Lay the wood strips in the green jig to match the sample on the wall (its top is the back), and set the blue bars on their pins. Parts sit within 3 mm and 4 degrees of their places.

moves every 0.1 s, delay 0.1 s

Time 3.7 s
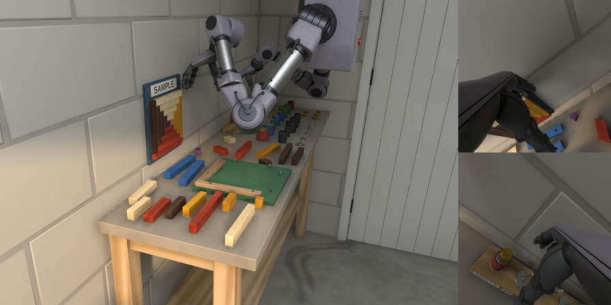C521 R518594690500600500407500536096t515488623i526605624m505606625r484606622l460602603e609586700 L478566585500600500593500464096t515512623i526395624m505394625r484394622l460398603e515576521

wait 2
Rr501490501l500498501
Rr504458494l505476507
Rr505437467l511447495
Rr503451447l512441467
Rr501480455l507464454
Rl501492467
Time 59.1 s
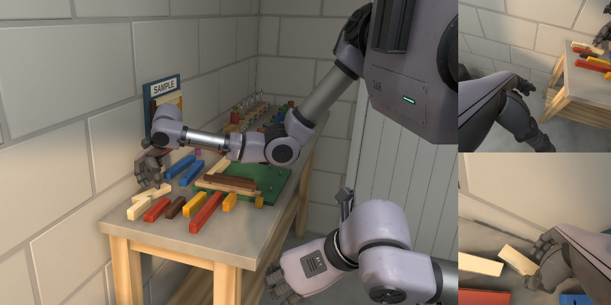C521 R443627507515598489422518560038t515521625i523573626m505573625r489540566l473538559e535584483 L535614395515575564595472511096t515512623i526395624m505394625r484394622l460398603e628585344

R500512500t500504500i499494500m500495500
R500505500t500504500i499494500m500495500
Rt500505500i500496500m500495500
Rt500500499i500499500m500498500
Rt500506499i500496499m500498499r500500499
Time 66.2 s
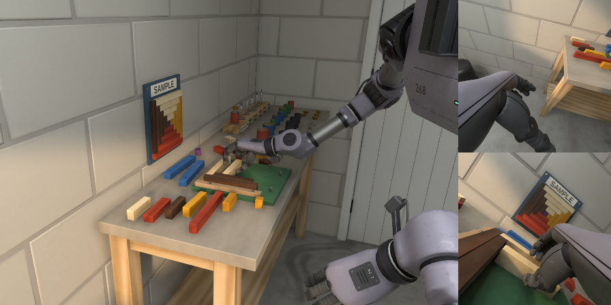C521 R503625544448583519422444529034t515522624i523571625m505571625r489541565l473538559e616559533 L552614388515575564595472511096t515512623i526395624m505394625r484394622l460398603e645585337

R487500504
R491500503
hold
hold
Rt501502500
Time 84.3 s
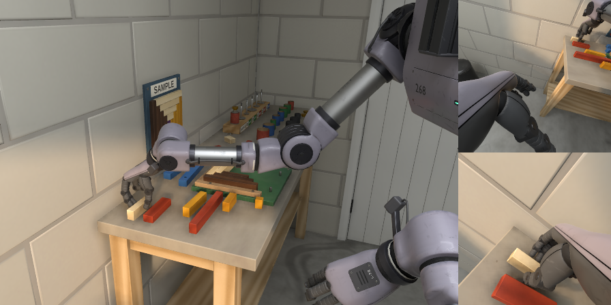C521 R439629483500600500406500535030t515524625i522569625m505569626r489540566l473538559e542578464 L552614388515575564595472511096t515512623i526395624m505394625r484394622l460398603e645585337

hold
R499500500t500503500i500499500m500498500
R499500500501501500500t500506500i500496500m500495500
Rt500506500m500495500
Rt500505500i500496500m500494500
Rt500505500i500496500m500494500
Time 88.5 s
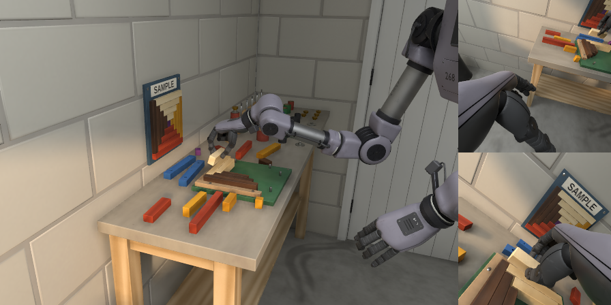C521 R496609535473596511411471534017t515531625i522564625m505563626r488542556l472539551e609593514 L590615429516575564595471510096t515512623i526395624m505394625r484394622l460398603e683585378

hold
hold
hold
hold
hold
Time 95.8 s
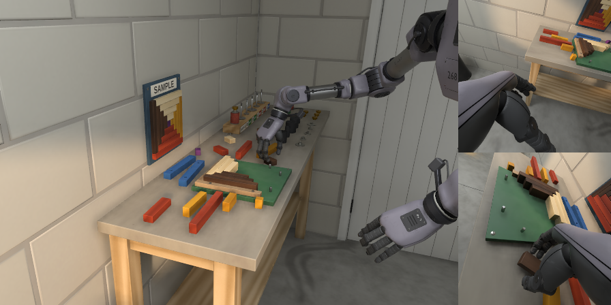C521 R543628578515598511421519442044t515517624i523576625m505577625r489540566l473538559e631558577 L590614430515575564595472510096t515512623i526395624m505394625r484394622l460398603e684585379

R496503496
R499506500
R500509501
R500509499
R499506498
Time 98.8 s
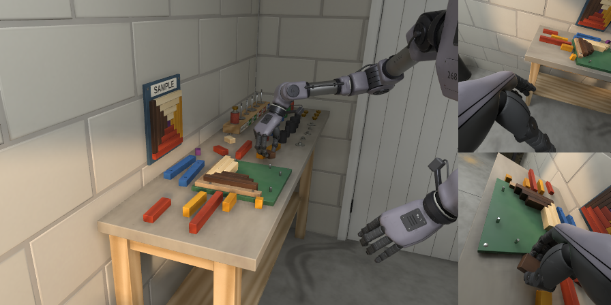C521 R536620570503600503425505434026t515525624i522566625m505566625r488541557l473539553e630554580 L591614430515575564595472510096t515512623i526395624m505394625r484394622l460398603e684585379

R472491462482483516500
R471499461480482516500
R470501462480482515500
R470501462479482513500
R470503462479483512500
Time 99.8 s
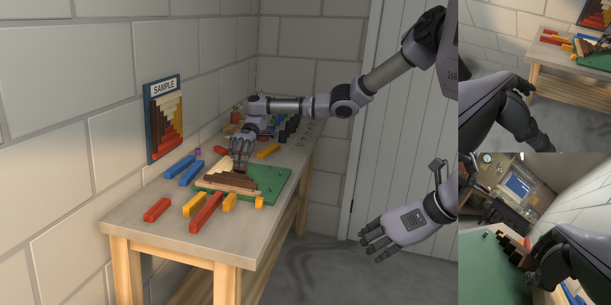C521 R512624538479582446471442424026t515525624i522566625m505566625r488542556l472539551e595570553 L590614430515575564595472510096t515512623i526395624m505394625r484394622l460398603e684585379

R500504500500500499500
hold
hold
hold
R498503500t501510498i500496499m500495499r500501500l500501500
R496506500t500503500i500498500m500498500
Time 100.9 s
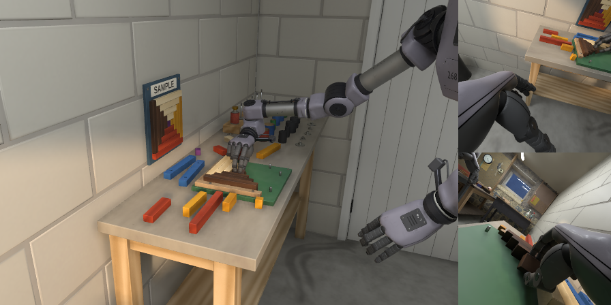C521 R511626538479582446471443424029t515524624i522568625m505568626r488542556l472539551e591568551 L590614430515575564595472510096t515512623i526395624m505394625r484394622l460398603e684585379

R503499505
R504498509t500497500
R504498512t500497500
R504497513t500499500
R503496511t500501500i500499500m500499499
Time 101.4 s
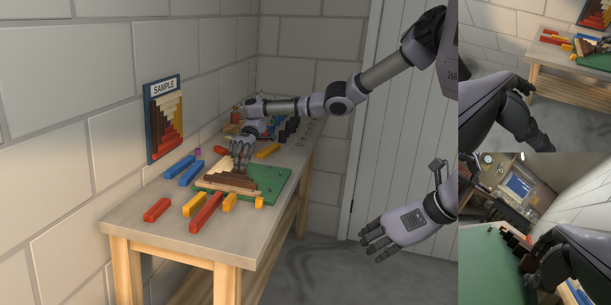C521 R513626542479582446471443423035t515521624i523570625m505570626r488542556l472539551e591567553 L590614430515575564595472510096t515512623i526395624m505394625r484394622l460398603e684585379

R502497507501500500500t500502500i500501500m500501499r500499503l500499502
R500498502502500500500i500501500m500501500r500499505l500499504
R497499493r500498506l500499506
R495500486r500499506l500499505
R493500481r500500505l500499504
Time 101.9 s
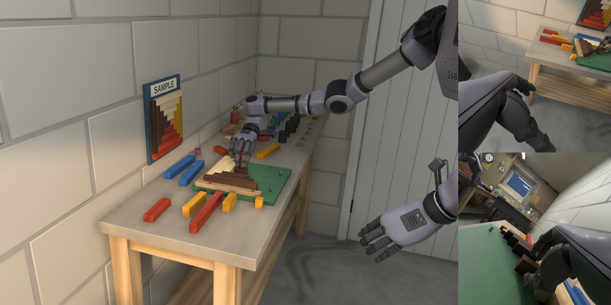C521 R513624543480583448471444422034t515522624i523571625m505571625r489540561l473538556e592568554 L591614430515575564595471510096t515512623i526395624m505394625r484394622l460398603e684585379

R493500480
R493500481
R494501484r500500501
R495500488
R497500491
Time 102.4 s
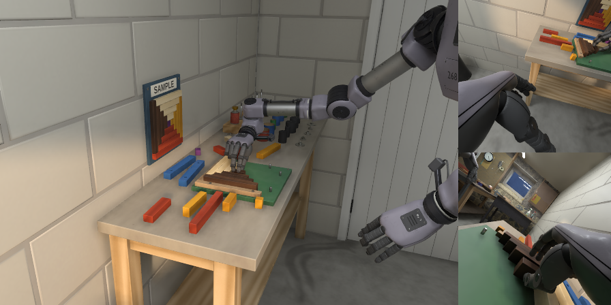C521 R510625534480583448471444422034t515522624i523571625m505571625r489540566l473537559e593571550 L590614430515575564595472510096t515512623i526395624m505394625r484394622l460398603e684585379

hold
R499500498
Rt501502500
hold
R500500499t501500500i500503500m500503500
R501498503t501497500i501506500m500506500l500500501
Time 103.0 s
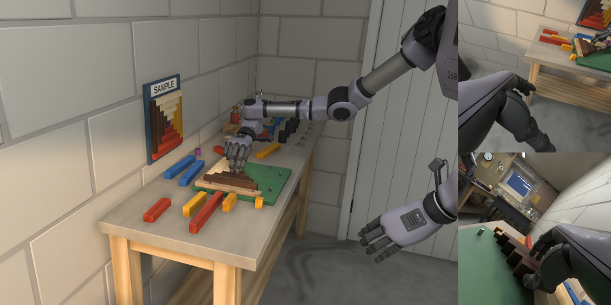C521 R509624532479583448471444422036t515521624i523571625m505571625r489540566l473537559e593572550 L590614430515575564595472510096t515512623i526395624m505394625r484394622l460398603e684585379

R502495507500501500500t500494500i501507500m500507500
R504487512502502499500
R507480517503504498500t500497500
R513482532507508497500
R520490548511512495500
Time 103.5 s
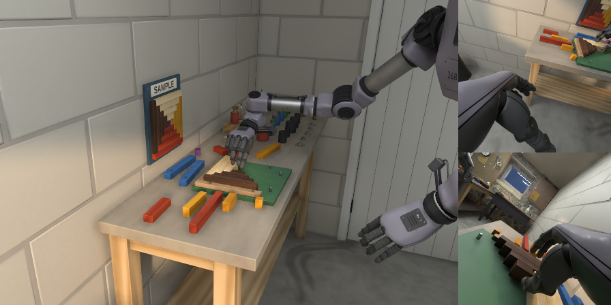C521 R512618541479586454464449422049t515515624i523578625m505578625r489540566l473537560e602571558 L590614430515575564595472510096t515512623i526395624m505394625r484394622l460398603e683585378

R524495558513514493500
R524497560513515492500
R523498558512515492500
R523499559512515491500
R523499561512516490500
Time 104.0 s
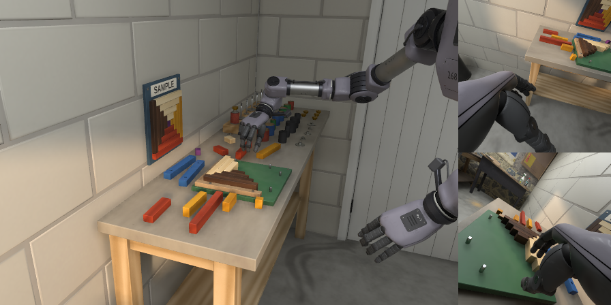C521 R525617572484597480438474426049t515515624i523578625m505578625r489540566l473537560e619558575 L591614430516575564595471510096t515512623i526395624m505394625r484394622l460398603e683585378

R522499559512515490500
R523499560511515489500
R522498559510515489500
R522499560510515488500
R521499559509515487500
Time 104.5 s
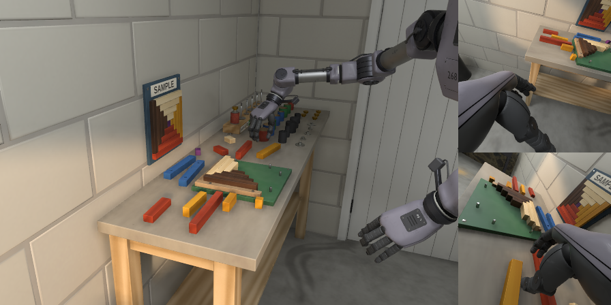C521 R537616604501600501418501443049t515515624i523578625m505578625r489540566l473537560e624547583 L591614430515575564595471510096t515512623i526395624m505394625r484394622l460398603e683585378

R517500548507512489500
R513500537505509491500
R509500525504506494500
R506500517503505496500
R504500509
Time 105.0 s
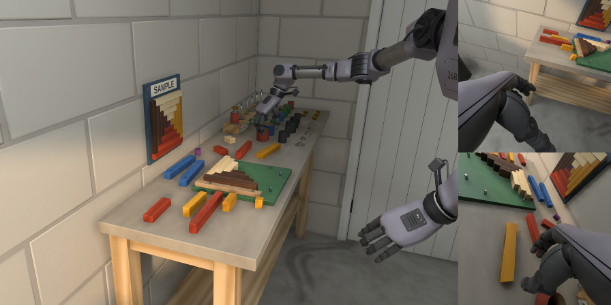C521 R544616622515599507411517458049t515515624i523578625m505578625r489540566l473537560e619547582 L590614430515575564595472510096t515512623i526395624m505394625r484394622l460398603e684585379

hold
hold
hold
B500497503
B501486511
R499500500 B501470522
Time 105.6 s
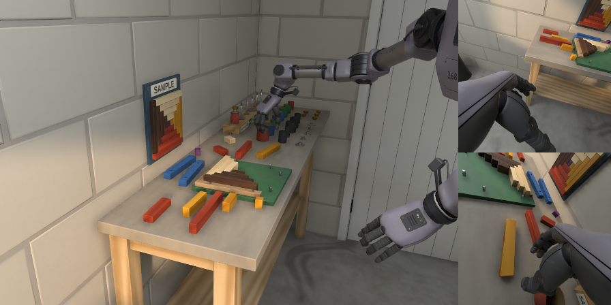C521 R544616623516598508411518458049t515515624i523578625m505578625r489540566l473537560e617547583 L591614430515575564595472511096t515512623i526395624m505394625r484394622l460398603e684585381

B502455533
B503445540
R500499501 B503441543
B503441543
B502446540
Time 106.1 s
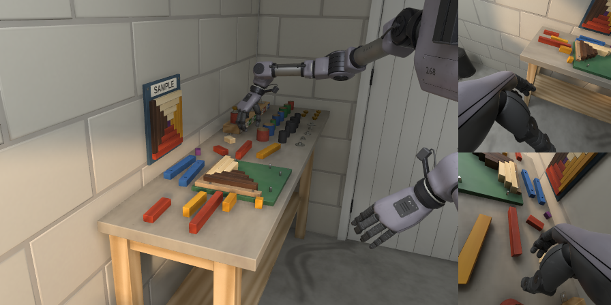C521 R519616633515598510417518447049t515515624i523578625m505578625r489540566l473537560e595547604 L590614448507575566593472523096t515512623i526395624m505394625r484394622l460398603e690585413

B502457532
B501472520
B500488509
hold
hold
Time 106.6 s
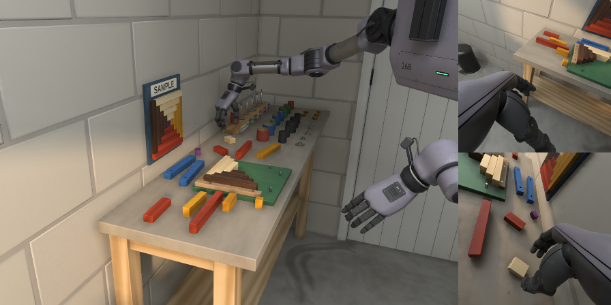C521 R503616638514598511422518440049t515515624i523578625m505578625r489540566l473537560e584547613 L589614459501575566591472530096t515512623i526395624m505394625r484394622l460398603e691585429

hold
hold
hold
hold
R501507499
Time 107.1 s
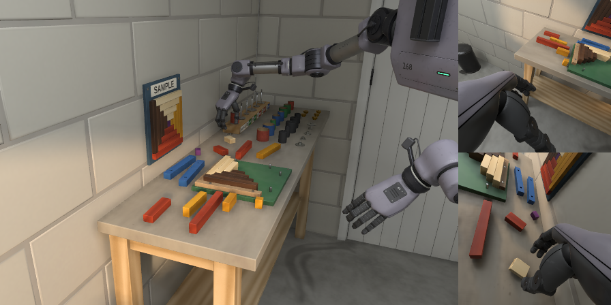C521 R503616638514598511422518440049t515515624i523578625m505578625r489540566l473537560e584547613 L589614459502575566591472530096t515512623i526395624m505394625r484394622l460398603e691585428

R502514497500500499500
R502519497
R500518498
R500511500
R500505500
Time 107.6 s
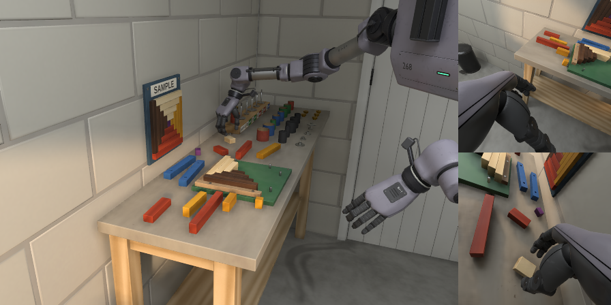C521 R504624637515598511422518440049t515515624i523578625m505578625r489540566l473537560e582552609 L589614459501575566591472530096t515512623i526395624m505394625r484394622l460398603e691585428

hold
hold
R500507500t500502500i500498500m500498500
R500514501t500506500i500495500m500495500
R500518500m500495500
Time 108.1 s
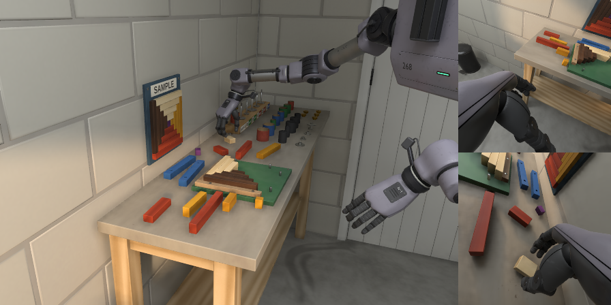C521 R504627637515598511422518440044t515517624i523576625m505576625r489540566l473537560e580553607 L589614459501575566591472530096t515512623i526395624m505394625r484394622l460398603e691585428

R499517500t500505500i500495500m500495500
R499511500t500504500i500495500m500495500
Rt500504500i500495500m500495500
Rt499504500i500495500m500495500
Rt499504500i500495500m500495500
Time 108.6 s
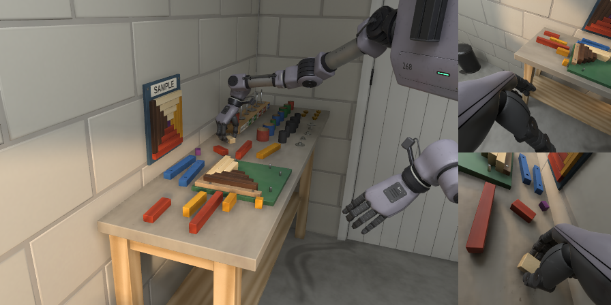C521 R504631637515598511422518440030t515524624i522568625m505568626r489540566l473537560e577555604 L589614459501575566591472530096t515512623i526395624m505394625r484394622l460398603e691585428

Rt500499500i499495500m500494500
Rt501504499i500499499m500498499
Rt501510498i500498499m500498498r500500498l500500498
Rt501516496i500496498m500497497r500500497l500500497
Rt501514497m500495498r500500497
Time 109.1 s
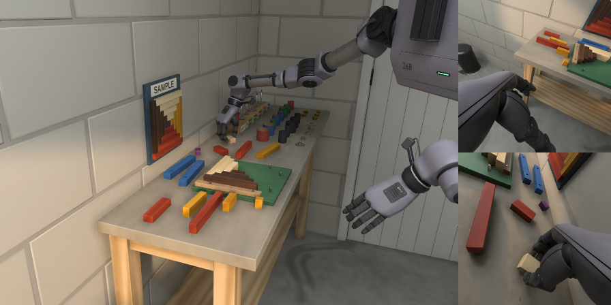C521 R504631637515598511422518440027t515525624i522567625m505567625r489540564l473537558e577555604 L589614459501575566591472530096t515512623i526395624m505394625r484394622l460398603e691585428

Ri499493498m500493498r500500497l500500497
Rr500500497
Rr500500497l500500498
R501500500r500500497l500500498
hold
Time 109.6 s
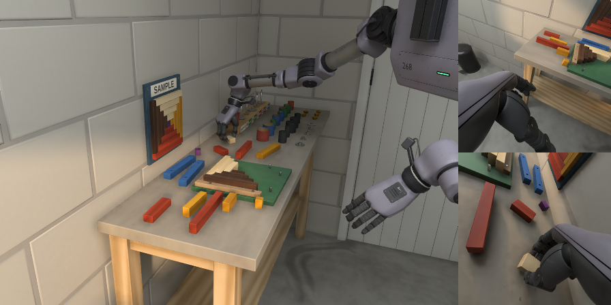C521 R504631637515598511422518440026t515526624i522567625m505567625r489540559l473537554e577555604 L589614459501575566591472530096t515512623i526395624m505394625r484394622l460398603e691585428

Rr500501497l500501498
hold
hold
R500489499500501500500r500501499l500501499
R501477496500502500500
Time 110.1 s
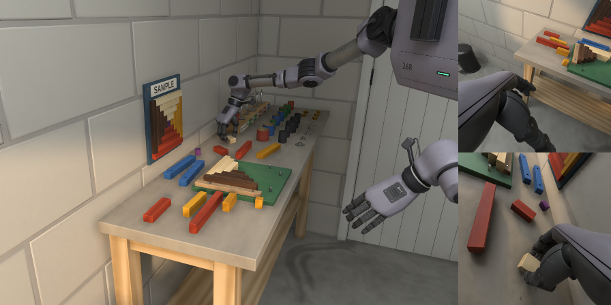C521 R504630637515598511421518441026t515526624i522567625m505567625r488542556l473538552e579555606 L589614459501575566591472530096t515512623i526395624m505394625r484394622l460398603e691585428

R502469485501506500500
R504470470500509500500r500501500l500501499
R506478455499513501500
R506488446498516501500
R507497440498518502500
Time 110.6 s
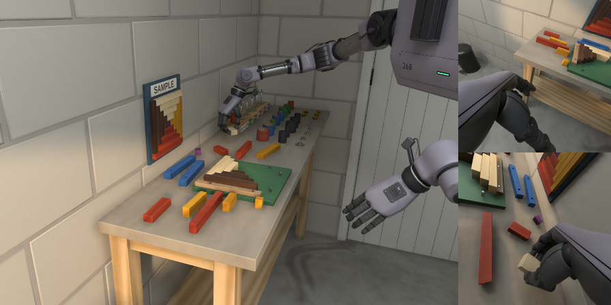C521 R506617621516598510412519456026t515526624i522567625m505567625r488543556l472540551e595539620 L589614459502575566591471530096t515512623i526395624m505394625r484394622l460398603e691585428

R507500437497518503500
R508500438497518505500
R508500439497518507500
R509501440497518510500
R508501439497519512500
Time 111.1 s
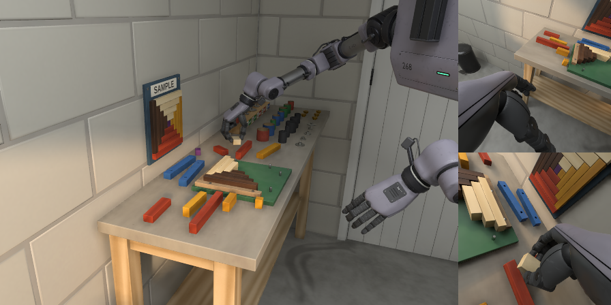C521 R510617589508600502401508485026t515526624i522567625m505567625r488543556l472540551e605548619 L589614459502575566591472530096t515512623i526395624m505394625r484394622l460398603e691585428

R508501441498519515500
R508500444500517517500
R509501448501516518500
R508502450502515520500
R508503452504515521500
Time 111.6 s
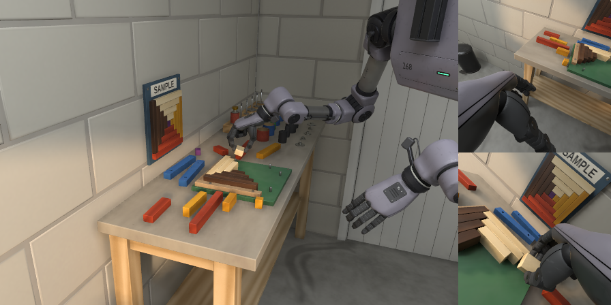C521 R512617561478597503404477515026t515526624i522567625m505567625r488543556l472540551e624590577 L589614459501575566591472530096t515512623i526395624m505394625r484394622l460398603e691585429

R508504455505514522500
R508506459506512521500
R506513466506509518500
R504519474505506513500
R502522484503502508500
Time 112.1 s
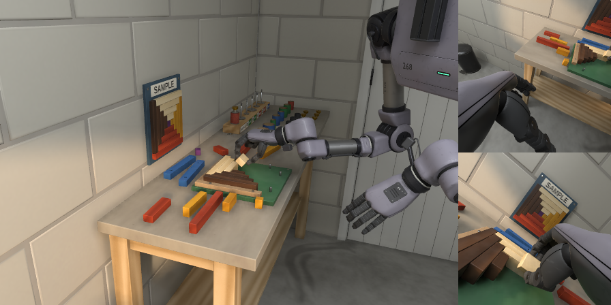C521 R515620543449584520421446530026t515526624i522567625m505567625r488543556l472540551e638595541 L589614459502575566591472530096t515512623i526395624m505394625r484394622l460398603e691585429

R501519492501500504500
R500512498
hold
hold
hold
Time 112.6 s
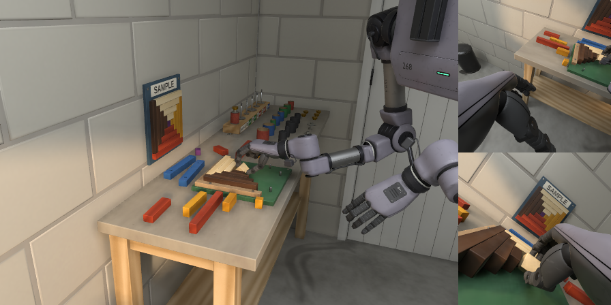C521 R515625541446582520423443529026t515526624i522567625m505567625r488543556l472540551e638595542 L589614459501575566591472530096t515512623i526395624m505394625r484394622l460398603e691585428

R499503499t501509498i500495499m500495498
R498506497501500500500t500503500i500498500m500498500
R498506497t500499500i500501500m500501500
hold
Rt500499500i500501500m500501500
R501501500t500498500i500501500
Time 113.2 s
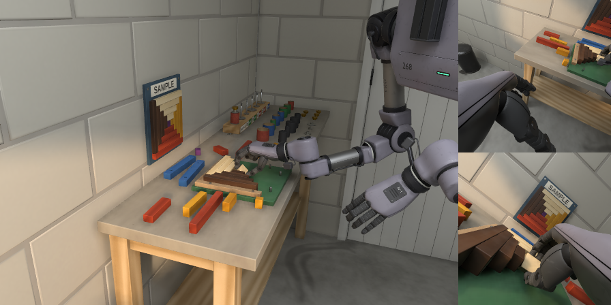C521 R514626540446582521423442529029t515525624i522569625m505569626r488543556l472540551e637595541 L589614459501575566591472530096t515512623i526395624m505394625r484394622l460398603e691585428

R503500499t500497500m500501500
R506499498m500501499
R509498497t501497500
R512497496
R512496496500499500500t500500501
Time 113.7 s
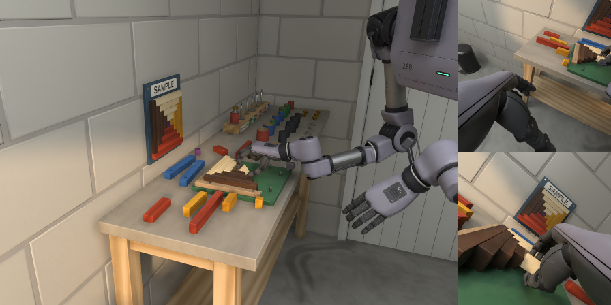C521 R517626539447582521423443529033t515522624i523570625m505570625r488543556l472540551e641594540 L589614459502575566591471530096t515512623i526395624m505394625r484394622l460398603e691585428

R512496496t500501500
R507497497499500499500m500501500r500498504l500499504
R502499499i500501500r500497506l501498505
R493499502499500499500r500498507l501498506
R485500505r500499506l500499505
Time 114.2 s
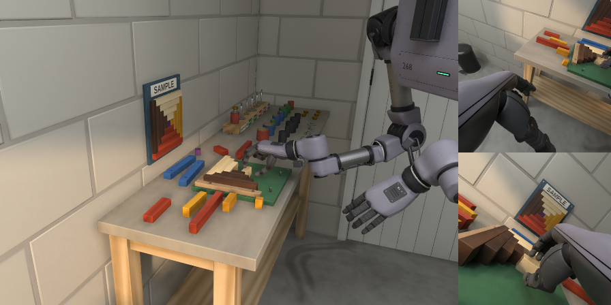C521 R521625538447583520423444529033t515523624i523570625m505571625r489540561l473538555e643594538 L589614459502575566591472530096t515512623i526395624m505394625r484394622l460398603e691585428

R481500507
R480500507r500500502
R482500507
R484500506
R487499505
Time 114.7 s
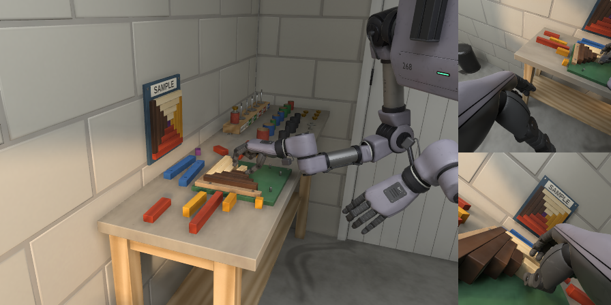C521 R511625541448583520422444529033t515523624i523571625m505571625r489540566l473538559e634596542 L589614459501575566591472530096t515512623i526395624m505394625r484394622l460398603e691585428

R491500503
R496500501
hold
hold
R503498499t500497500i500505500m500505500
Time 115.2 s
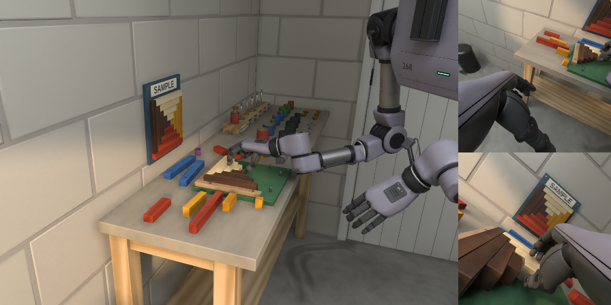C521 R508625542448583520422444529035t515521624i523571625m505571625r489540566l473538559e632597543 L589614459502575566591471530096t515512623i526395624m505394625r484394622l460398603e691585428

R506495498t500495500i501506500
R505486499
R501476503500501499500t500498500
R491465515499505496500
R483461527497508493500
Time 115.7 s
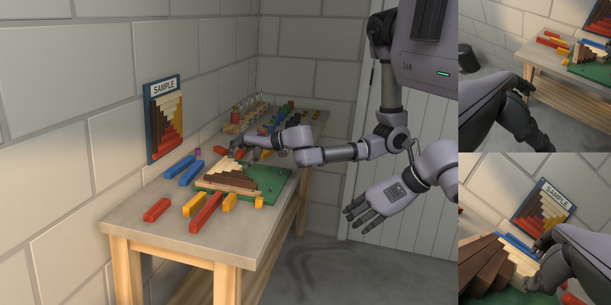C521 R509615544450584521422446532045t515517624i523577625m505576625r489540566l473538559e632597540 L589614459502575566591471530096t515512623i526395624m505394625r484394622l460398603e691585428

R475467538495511490500
R471480545494513488500
R468490549494515487500
R468496552493516486500
R468498554492516487500
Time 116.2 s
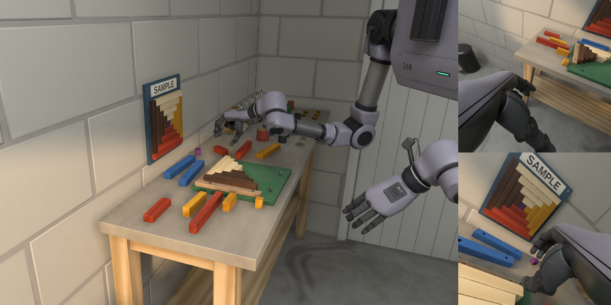C521 R495606567473594518423467554045t515517624i523577625m505576625r489540566l473538559e604595558 L589614459501575566591472530096t515512623i526395624m505394625r484394622l460398603e691585428

R468499554492516488500
R468502554491516489500
R469507552490516489500
R472519549490515491500
R476530542492512493500
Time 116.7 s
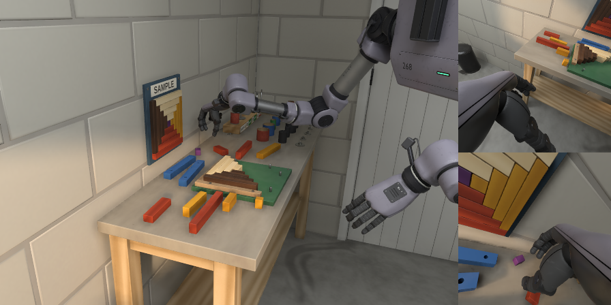C521 R480610593495600505436493577045t515517624i523577625m505576625r489540566l473538559e579582574 L589614459501575566591472530096t515512623i526395624m505394625r484394622l460398603e691585428

R485535528495508495500
R492531515498505498500
R498524505
R500518501
R500509500
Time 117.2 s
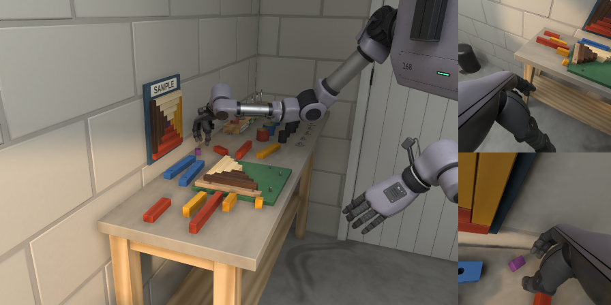C521 R477624601500600500443500582045t515517624i523577625m505576625r489540566l473538559e573579571 L589614459501575566591472530096t515512623i526395624m505394625r484394622l460398603e691585428

R500504500500500500500
hold
hold
R500506500
R500512501
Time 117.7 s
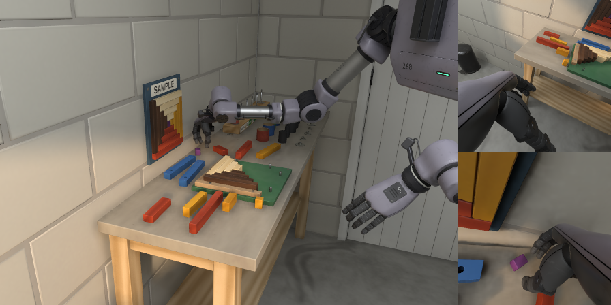C521 R476626601500600500443500582045t515517624i523577625m505576625r489540566l473538559e573579571 L589614459501575566591472530096t515512623i526395624m505394625r484394622l460398603e691585428

R501516500
R500515499
R501510493500499500500
R501503487
R502500487
